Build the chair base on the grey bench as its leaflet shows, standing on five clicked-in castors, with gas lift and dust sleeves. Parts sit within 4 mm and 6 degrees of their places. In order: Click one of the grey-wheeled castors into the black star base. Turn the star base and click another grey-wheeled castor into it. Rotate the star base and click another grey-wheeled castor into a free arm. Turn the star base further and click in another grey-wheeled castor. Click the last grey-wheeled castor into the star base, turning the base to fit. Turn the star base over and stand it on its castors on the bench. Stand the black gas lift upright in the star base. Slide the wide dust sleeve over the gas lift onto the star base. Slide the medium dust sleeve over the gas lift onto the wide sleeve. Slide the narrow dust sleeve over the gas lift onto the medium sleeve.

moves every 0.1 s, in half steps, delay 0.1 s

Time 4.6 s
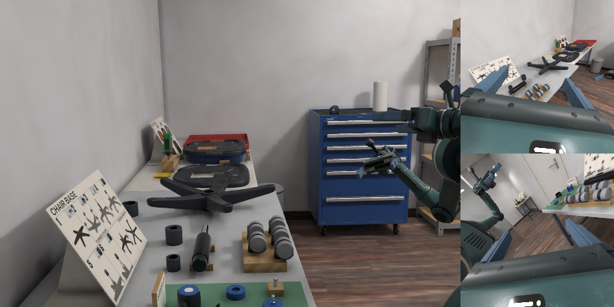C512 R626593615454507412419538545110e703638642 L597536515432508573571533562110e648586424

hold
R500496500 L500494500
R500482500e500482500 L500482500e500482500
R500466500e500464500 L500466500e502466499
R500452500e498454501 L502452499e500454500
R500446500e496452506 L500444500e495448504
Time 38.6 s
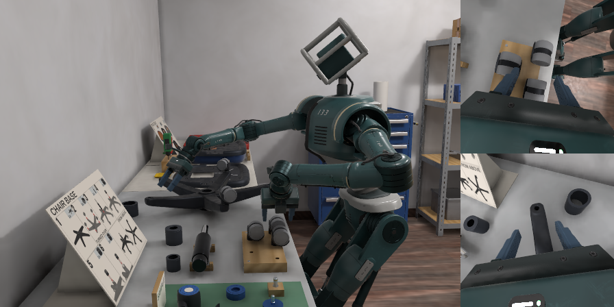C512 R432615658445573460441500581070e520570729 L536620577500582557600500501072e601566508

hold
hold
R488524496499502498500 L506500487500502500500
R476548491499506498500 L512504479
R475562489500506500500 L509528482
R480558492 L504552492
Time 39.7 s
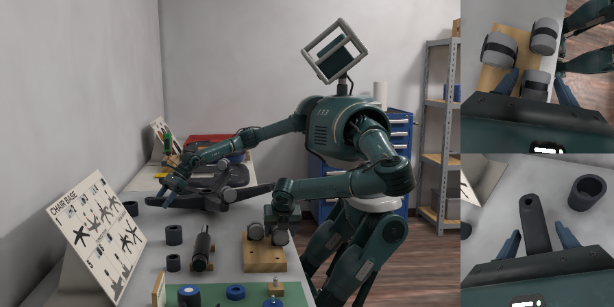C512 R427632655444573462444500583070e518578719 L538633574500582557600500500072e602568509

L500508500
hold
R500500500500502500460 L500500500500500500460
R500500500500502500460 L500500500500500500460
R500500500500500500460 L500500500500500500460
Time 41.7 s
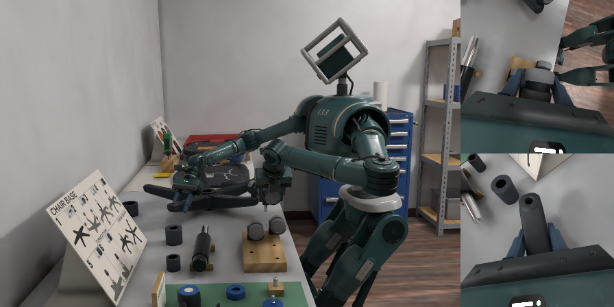C512 R450632636472573437409501541042e520581721 L530605587497582557600498507056e590570510

R568504483501462502500 L431500589501484497500
R570504489503462501500 L432498591501484497500
R571504492503462501500 L430498592502484499500
R570506499503464501500 L431500589502484499500
R571504503501464502500 L433500588501484497500
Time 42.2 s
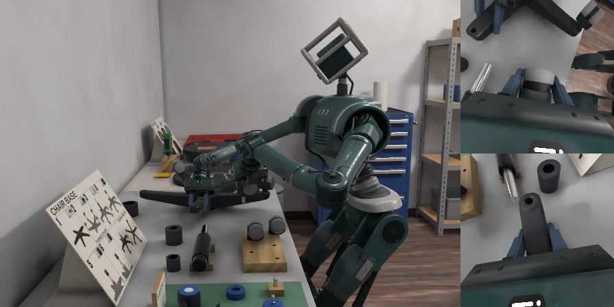C512 R469632631495573432400501508042e522583724 L512605610493582557598495520056e564581525

R573504509501462502500 L432504587499486498500
R570506512501464502500 L438510578500486500500
R560506515501468502500 L459526552
R549506515501474502500 L479538526502496499500
R529506511501486502500 L493530504
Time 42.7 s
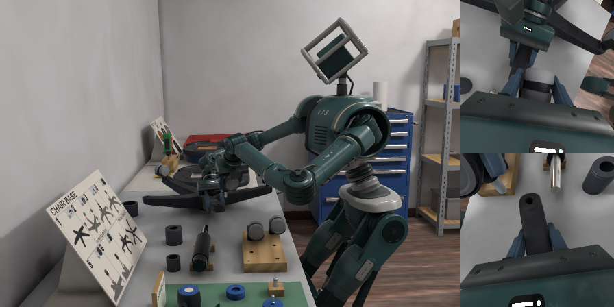C512 R487632633518572433403501474042e524584727 L496607630487582556595494531056e547583543

L497512499500498500500
hold
hold
hold
L501506497
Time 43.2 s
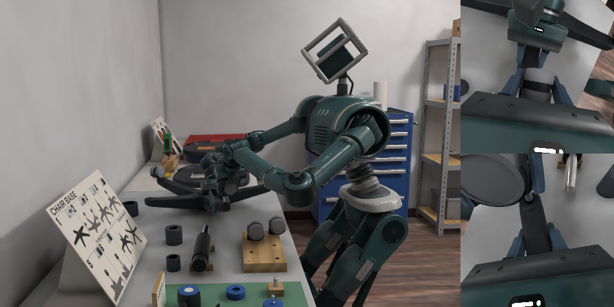C512 R490632634523572435406500467042e525584728 L496611631487582556595493532056e548585543

L502514495
L501522497
L500524500
L499526498
L499526498
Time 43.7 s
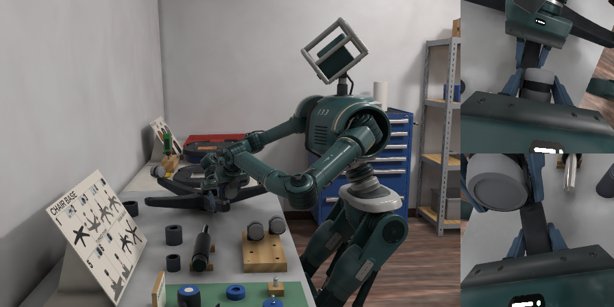C512 R490632634523572435405500467042e525584728 L496616631487582556595493532056e549587543

R499496503 L499522498
R497484503 L502518499
R494474502 L502520499
R494464500 L504526499
R491458499 L505530496
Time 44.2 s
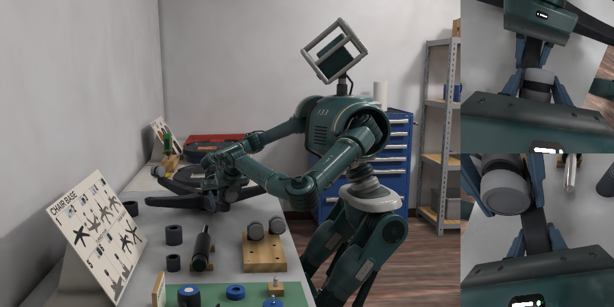C512 R490632634522573435405500468042e525584728 L496618631487582556595494531056e550588543

R491452499 L505534496
R491450499
R490454497
R493466498 L504524494
R495480498 L502516493
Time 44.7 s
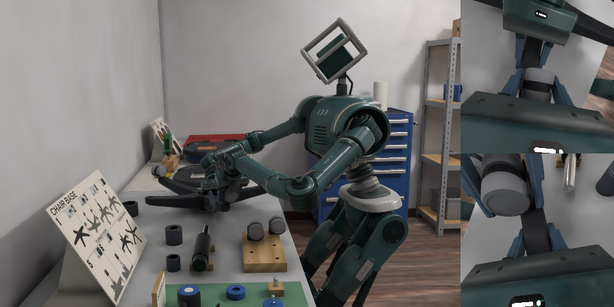C512 R490632634522573435405501468042e525584729 L496618631486581557595495531056e550589543

R497494499 L500508494
R498506501 L498500494
R498514501 L499494496
R499520503 L499488496
R499522503
L499486496
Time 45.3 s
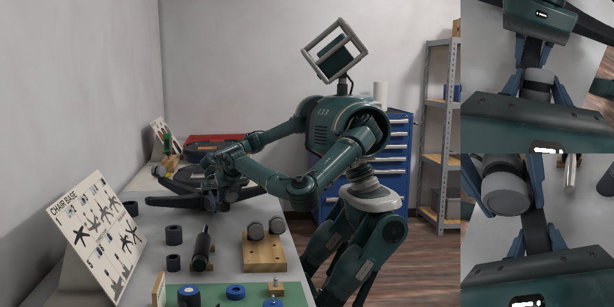C512 R490632634523572435405501468042e525584728 L496618631487582556595493531056e550588543

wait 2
R499514503 L499492496
R499508503501502504528 L499498496498500501519
R499506503
hold
R500502500499500503500
hold
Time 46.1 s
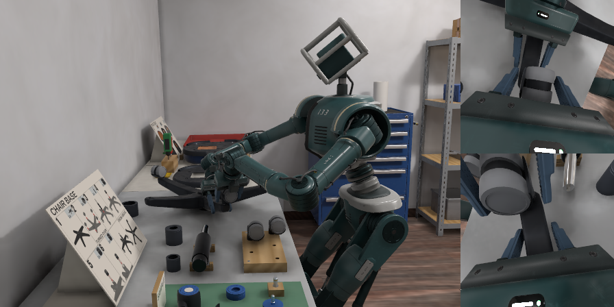C512 R490633634522573435405501469060e525584728 L496618630487582556595494531075e550588543

hold
R500496500 L500496500
R497476510 L502474495
R491450518500502500500 L506450485500500500497
R477432527500510500500e496462527 L517438463500504500500
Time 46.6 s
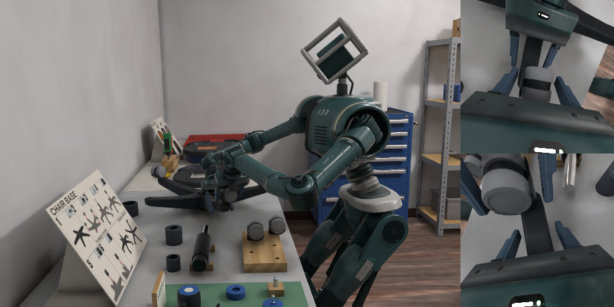C512 R490631635522573435405500468070e525584729 L496616630487582556595494531075e550587543

R464428531500518500500 L529446442501510502500
R449446530500526500500 L539480421499516503500
R443468524500532500500 L546518412499520503500
R439486519500536500500 L547538410499522504500
R440492516498538501500 L549542407499522504500
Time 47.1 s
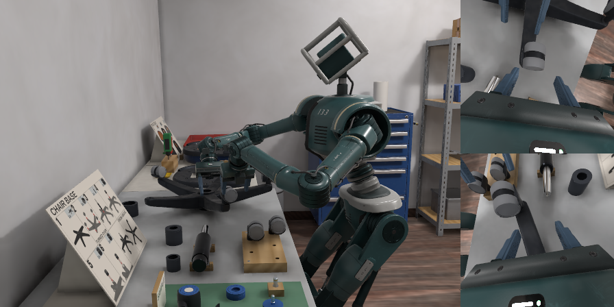C512 R480617642510573433401500486070e525576735 L504608614491582556597496522072e558583530

R442496516498538501500 L547540410499522504500
R441500518500538500500 L546540412499522503500
R440500516500538500500 L537532428499518503500
R440498516500536500500 L527522449499512503500
R442498516500536500500 L514512474500506500500
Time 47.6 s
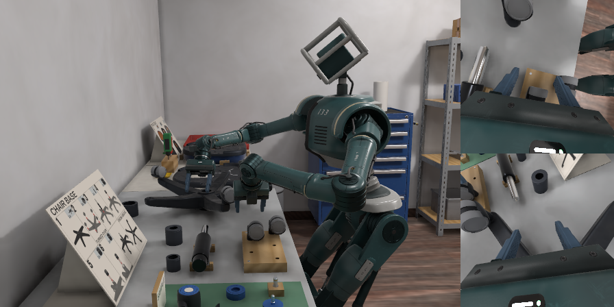C512 R464616646486573433402500520070e525574736 L516618592498582557600500503072e577580518

R441500518500538500500
R441500518498538501500
R441498518498538501500
R441498518500536500500
R441498518500536500500
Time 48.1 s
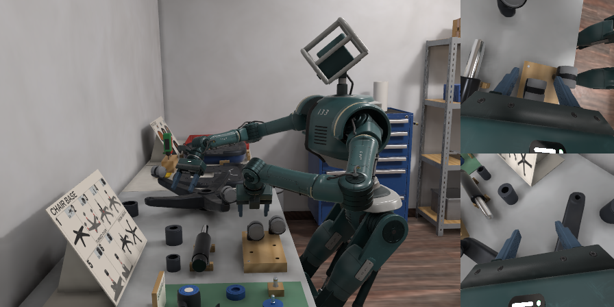C512 R449616650465573441414500551070e523573734 L517619589500582557600500501072e580580516

R443498519500538500500
R445498519500538500500
R449500518500534500500
R455500517500528500500
R474500511501516502500
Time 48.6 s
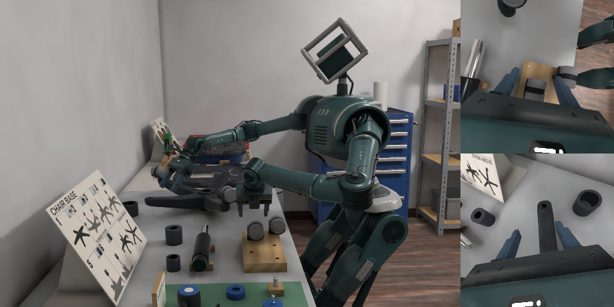C512 R434615655448573455435500576070e520571729 L517620589500582557600500501072e580580516

R491498503501506502500
R500500500e499492503
hold
hold
hold
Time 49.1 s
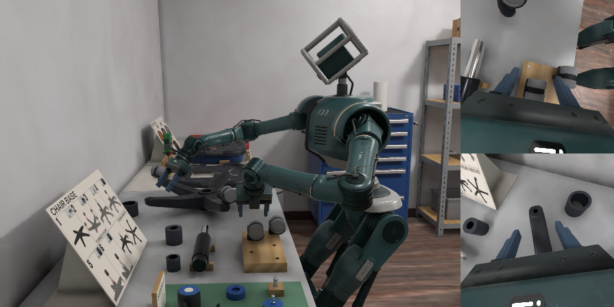C512 R431616657445573460441500581070e519570727 L517620589500582557600500501072e580580516

R492524496500502500500 L507502489500502500500
R487550492 L512508479
R486564490 L511530482500502500500
R487560494500502500500 L504550492
R490554497 L502558499
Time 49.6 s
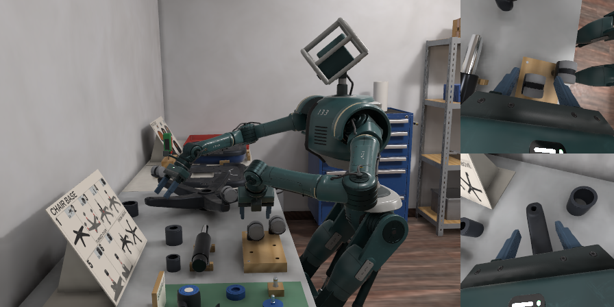C512 R429624655444573460441500581070e518574723 L519622586500582557600500500072e583579515

R492546496 L500552500
R495526498 L500546500
L500538500
L500522500
hold
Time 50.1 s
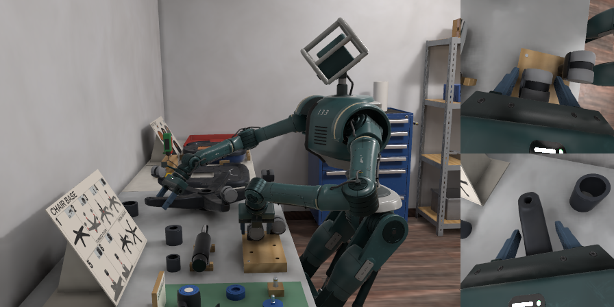C512 R427633655444573460442500581070e518578719 L519635586501582557600500499072e584584517

hold
R500500500500500500460 L500500500500500500460
R500500500500500500460 L500500500500500500460
R500500500500500500460 L500500500500500500460
R500500500500500500460 L500500500500500500460
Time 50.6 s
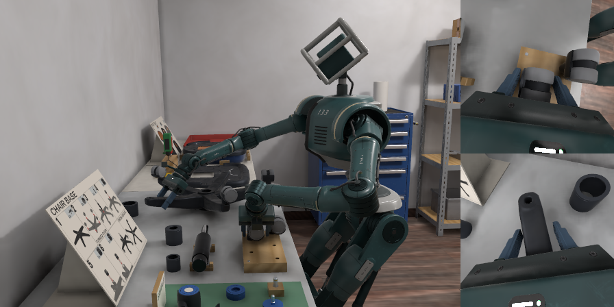C512 R427633655444573460442500581058e518578719 L519636586501582557600500500061e584584517

R500500500500500500460 L502500499500500500490
R500500500500500500460 L502500499500500500490
R503500497500498500490 L502496499500500500490
R517500482500488500490 L503476501
R532500464500476500490 L504450501
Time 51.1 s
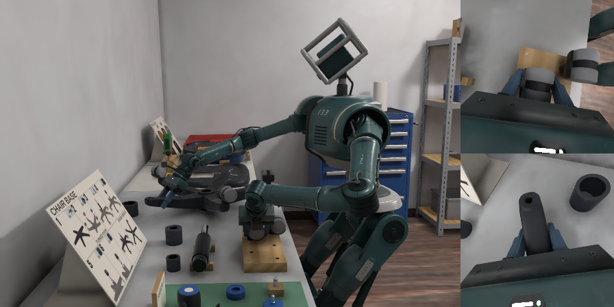C512 R427633654444573460442500581042e518578719 L519636586500582557600500500056e584584517

R543500453500468500500 L504424501
R548500454502466499500 L504408501
R552500455500464500500 L499398509500498500500
R555500458502464499500 L491398524500496500500
R558502461502464499500 L474424553501490497500
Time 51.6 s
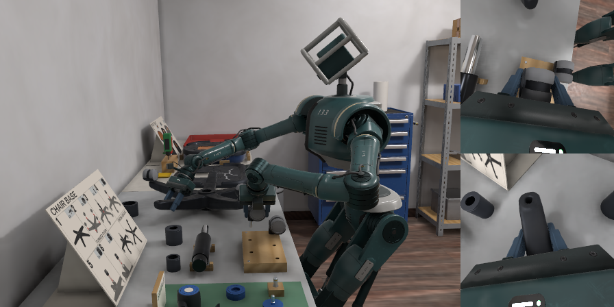C512 R440633642459573445420500560042e519579720 L520614587500582557600500501056e581577515

R560502465503464501500 L458454580501484496500e425506534
R563502468501462502500 L449482598501480496500
R563500474501464502500 L446492601501478497500
R567502479501462502500 L444498602501478497500
R566502484503464501500 L443500600501478497500
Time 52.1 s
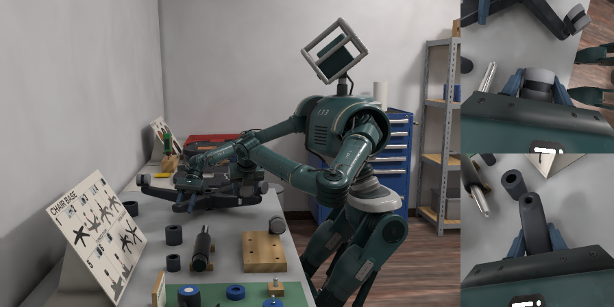C512 R455632634477573435406500533042e520581722 L510605606495582557599497514056e564579524

R568502489501462502500 L445504599501478497500
R570502493501462502500 L449510592501480497500
R571502499501462502500 L464524563501486497500
R571504503503462501500 L483538531
R570504508503462501500 L494532508
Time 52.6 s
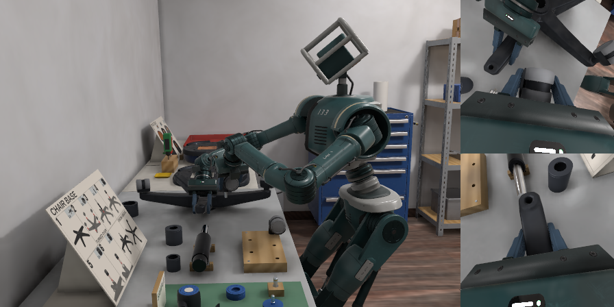C512 R473632631500572431400500501042e523583725 L497607629488582556595493530056e548582542

R568502513501464502500
R560504515501468502500
R547504514501476502500
R529504509501486502500
hold
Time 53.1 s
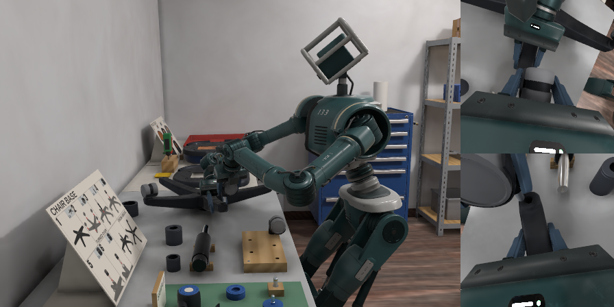C512 R489632634521572434404500470042e524584728 L496611630487582556595493531056e548584543

hold
R497504503501502502500
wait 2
L503506501
L504514501
L504522501
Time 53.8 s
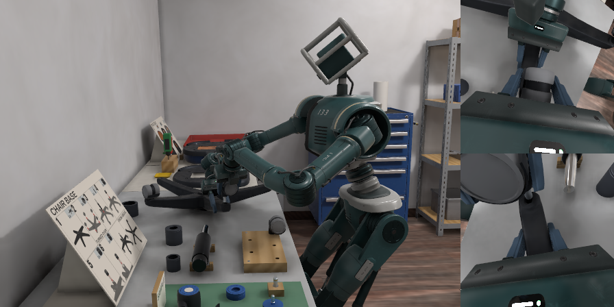C512 R491632634523572435405500468042e525584728 L496612630487582556595493531056e548585542

L500524500
L500524500500498500500
R496502501 L500522500
R496492501 L502520499
R494482502 L502518499
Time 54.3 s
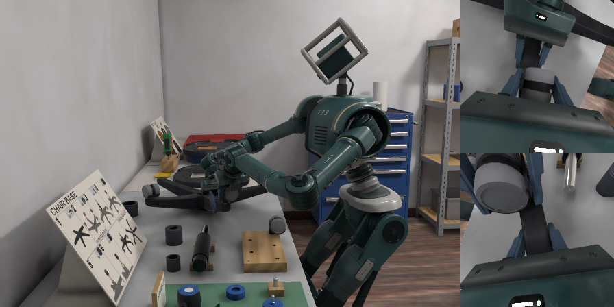C512 R491632634522573435405500468042e525584729 L497618631487582556595494532056e550587542

R494472500 L504520501
R491462499 L504526499
R490456497 L506530498
R489450498 L506534498
hold
